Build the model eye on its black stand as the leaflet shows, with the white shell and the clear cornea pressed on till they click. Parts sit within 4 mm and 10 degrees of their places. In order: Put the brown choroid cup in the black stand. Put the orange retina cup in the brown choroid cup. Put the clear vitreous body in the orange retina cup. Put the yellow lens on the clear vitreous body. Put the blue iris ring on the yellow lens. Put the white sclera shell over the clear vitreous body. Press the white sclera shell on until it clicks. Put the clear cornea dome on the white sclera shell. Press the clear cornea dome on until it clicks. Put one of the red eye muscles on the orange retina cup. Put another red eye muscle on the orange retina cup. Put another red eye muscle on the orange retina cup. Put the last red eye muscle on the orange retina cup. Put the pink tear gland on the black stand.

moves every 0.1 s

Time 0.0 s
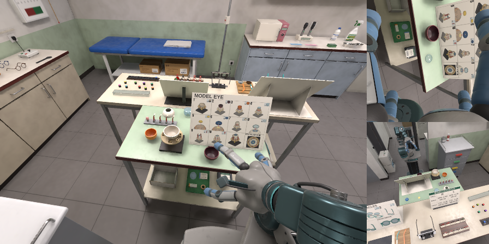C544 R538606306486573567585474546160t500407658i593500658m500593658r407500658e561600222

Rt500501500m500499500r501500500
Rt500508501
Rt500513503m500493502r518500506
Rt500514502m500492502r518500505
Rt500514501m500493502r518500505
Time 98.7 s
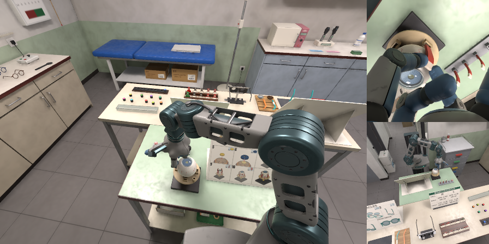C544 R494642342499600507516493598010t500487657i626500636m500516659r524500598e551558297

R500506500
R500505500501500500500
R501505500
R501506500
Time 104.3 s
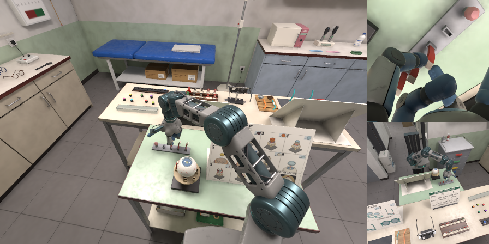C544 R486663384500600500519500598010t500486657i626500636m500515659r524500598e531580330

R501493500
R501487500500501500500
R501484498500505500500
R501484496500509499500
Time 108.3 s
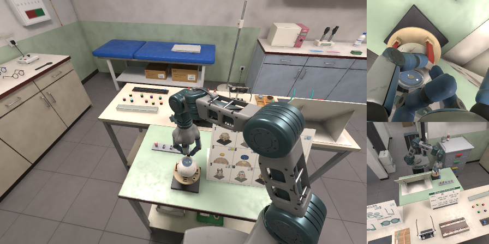C544 R506644351509599490598489484010t500487657i626500636m500516659r524500598e549562308

R500505500
R500503500
hold
hold
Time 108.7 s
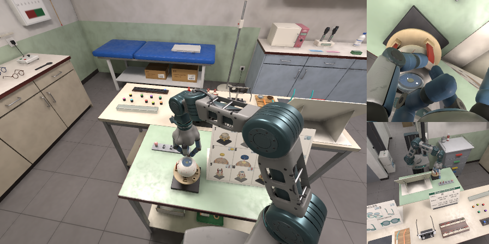C544 R506646351509599490598489484010t500487657i626500636m500516659r524500598e549562308

Rt500493500m500505500
Rt500493499
Rt500493499m500505500
Rt500495500m500504500
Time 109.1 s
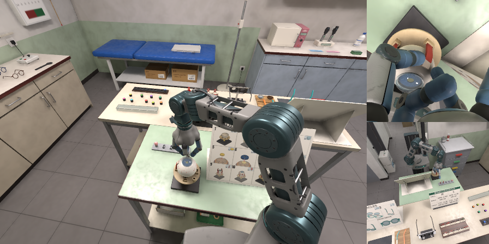C544 R506646351509599490598489484021t500480656i626500636m500520659r524500598e549562308

Rt500498501
Rm500501499
Rt500500501
hold
hold
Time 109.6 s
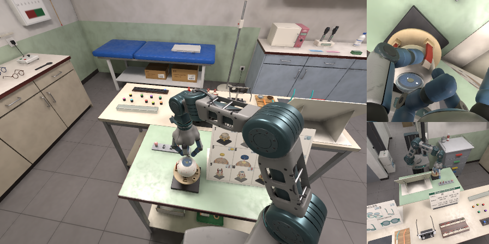C544 R506646351509599490598489484025t500478657i626500636m500522658r524500598e549562308

R500489501500499500500
R500478501500497500500
R499480504502491500500
R498490506503485500500
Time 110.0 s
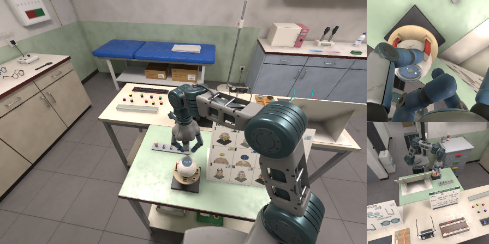C544 R506639353510599492599490493025t500478657i626500636m500522658r524500598e549560307

R497499508504482500500
R497505508504481500500
R498508508504481501500
R497509509504482502500
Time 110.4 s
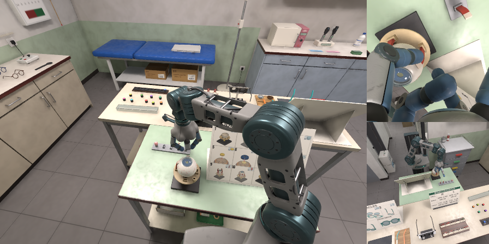C544 R505641356509600500598491520025t500478657i626500636m500522658r524500598e547560306

R498509509504482502500
R498509509504481502500
R498509509503481502500
R498510510502481502500
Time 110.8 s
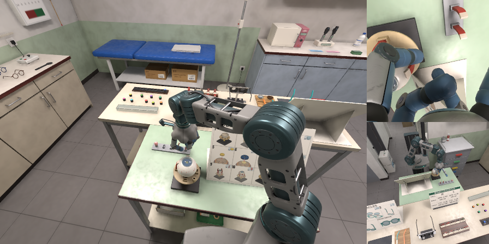C544 R503645360506600507589492545025t500478657i626500636m500522658r524500598e548560306

R497510511501482502500
R497509512500482502500
R496506514498481501500
R495504517496481500500e494511516
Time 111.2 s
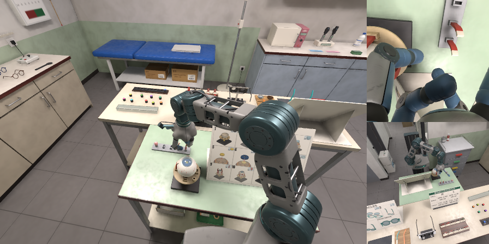C544 R502648366502600506573494568025t500478657i626500636m500522658r524500598e547562310

R494504518496482499500
R495504518496482499500
R494504517497481500500
R495504516498481500500
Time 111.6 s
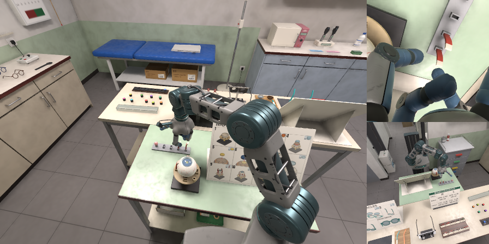C544 R499650373502600501551498586025t500478657i626500636m500522658r524500598e543566317

R495504515499481501500
R495505515500482501500
R496506515500482501500
R495506514499483501500
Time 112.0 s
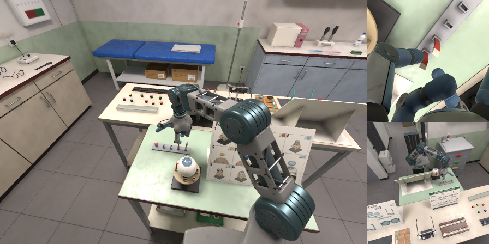C544 R497652379501600500526499596025t500478657i626500636m500522658r524500598e540569323

R496508511499487501500
R498509507500491501500
R500506503
R500502501
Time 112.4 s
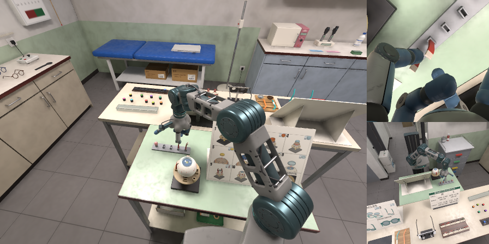C544 R497655382500600500516500599025t500478657i626500636m500522658r524500598e539572326

R500500501500500500500
R500500500
R500501500
R500510500500502500500
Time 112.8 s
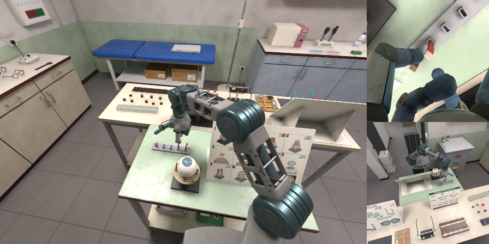C544 R496655382500600500516500599025t500478657i626500636m500522658r524500598e539572326

R500518500500503500500
R500520500500503500500
R500515500
R500508499
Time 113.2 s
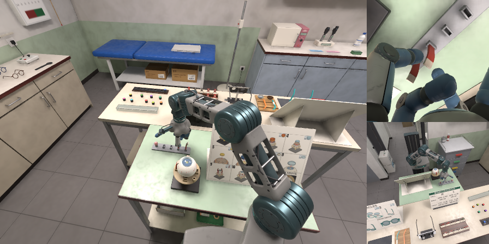C544 R497663382500600500519500598025t500478657i626500636m500522658r524500598e538574328

hold
hold
hold
Rt500508500m500495500
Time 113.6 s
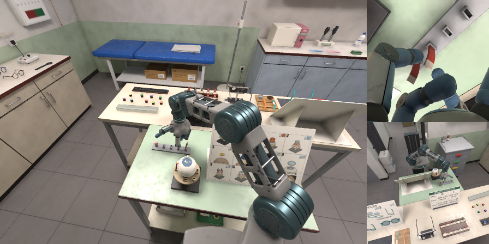C544 R496663382500600500519500598025t500478657i626500636m500522658r524500598e538574328

hold
Rm500495500
Rm500495500
Rt500501500
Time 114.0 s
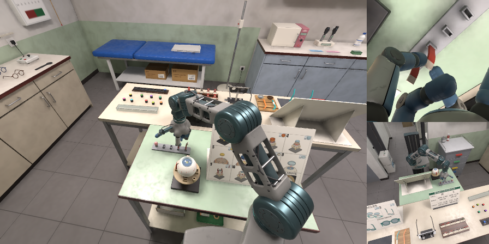C544 R496663382500600500519500598012t500485657i626500636m500517658r524500598e538574327

Rt500502500m500495499
Rt500503500m500493498
Rt500504500m500493498
Rt500505499m500492498
Rt500506497m500492496
Rt500506496
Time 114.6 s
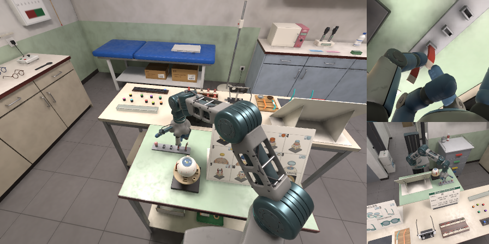C544 R496663382500600500519500598010t500486659i626500636m500515659r524500598e538574328

hold
R500499500
R500494500
R500487499500499500500
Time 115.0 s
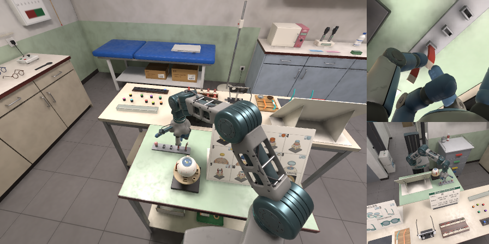C544 R496662382500600500519500598009t500486658i626500636m500515658r524500598e538574327

R499482496500495499500e502496494
R497480493500491499500e502495492
R495481488500486499500e501494490
R493484485500483498500e497491489
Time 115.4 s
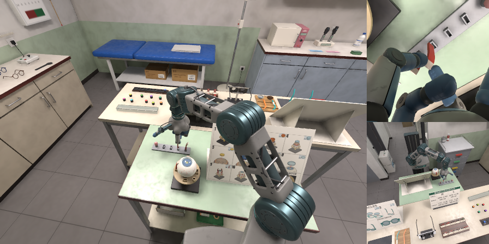C544 R495654379501600500507500600009t500486658i626500636m500515659r524500598e538572324

R492487482500481498500e497492488
R491488481500480498500
R493488480500480498500
R492488479500480498500
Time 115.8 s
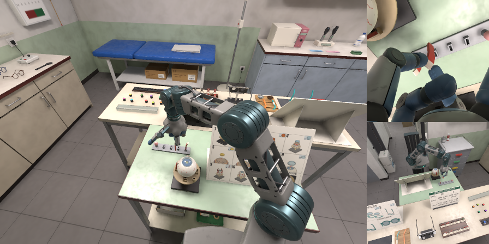C544 R492649371503600501478499598009t500486658i626500636m500515659r524500598e537568319

R491489476501480498500
R490489473501480498500
R490488467500481499500
R489488461500481499500
